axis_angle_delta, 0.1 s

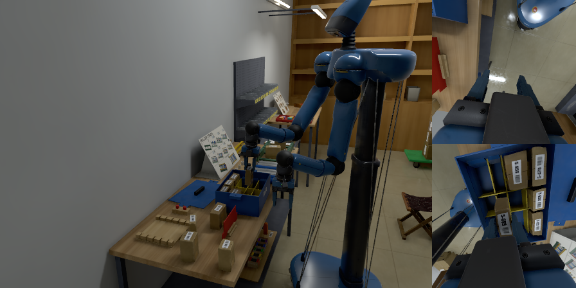R 522 112 1058, 5 1 -100, 97 -25 4, 33. L 375 395 993, 0 0 -100, -97 25 0, 62. Base. Camera 548 1733 1700, 9 -95 -30, -100 -9 -2

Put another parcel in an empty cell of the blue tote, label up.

right position: -0.6 -0.1 -2.5; rotation: 0.17 -0.99 0.00 4.6; gripper: 3.0
left position: -0.1 -0.1 0.1; rotation: 0.73 -0.68 -0.05 0.1
base: 0.0 0.0 0.0
